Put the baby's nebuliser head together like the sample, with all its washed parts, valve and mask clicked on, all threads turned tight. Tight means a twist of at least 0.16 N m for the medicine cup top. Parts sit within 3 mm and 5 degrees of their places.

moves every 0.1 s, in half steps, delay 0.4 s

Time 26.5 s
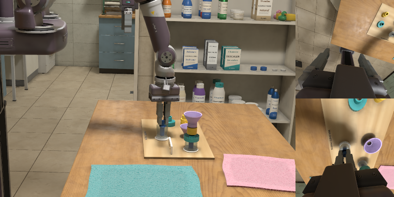C515 R516615591500600500598500521012e484495590 L478548685500600500517500401094e430440683

R498502500500500500514
hold
hold
hold
R496494499500498500500
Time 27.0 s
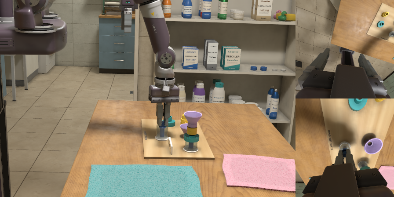C515 R516615591500600500598500521012e485495590 L478548685500600500517500401094e430441683

R496482499500490500500
R498470502500478500500
R500468512500466500500
R504474525500458500540
R509482550500454500540
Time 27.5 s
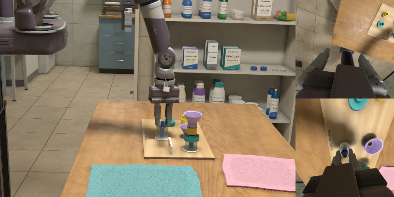C515 R516615591500600500597500523026e484494590 L478548685500600500517500401094e430440683

R513488575500454500540
R515494589500454500514
R517498595500454500500
R517504595500454500500
R517510589502456498500
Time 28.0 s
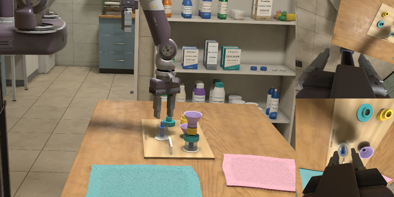C515 R517608599500600500583500555066e483490597 L478548685500600500517500401094e430440683

R512518568502462498500
R506524543502472500500
R503528521502486500500
R501528506
R500516500
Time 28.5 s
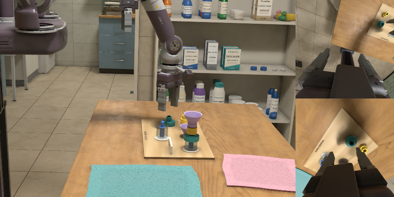C515 R522610623500600499553501585070e483497612 L478548685500600500517500401094e430440683

R498504498
hold
hold
hold
hold
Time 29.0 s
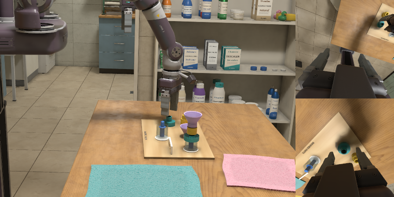C515 R523616628500600500544500590070e483503614 L478548685500600500517500401094e430440683

hold
R498498498
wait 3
R498512498
R497528495
R497538495
